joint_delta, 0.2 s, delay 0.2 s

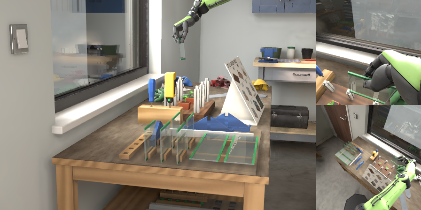R joints -53 85 25 43 161, 225 -826 348, 43 24 -87, 30 -95 -11, 0, tips 15 40 125, 24 55 125, 6 55 126, -10 39 61. Torso joints 910. Base. Camera 2153 253 451, -83 -52 -19, -53 85 0

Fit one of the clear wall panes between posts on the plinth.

R511497588363465500t501512496i499495498m500495498r500501499 B500500500
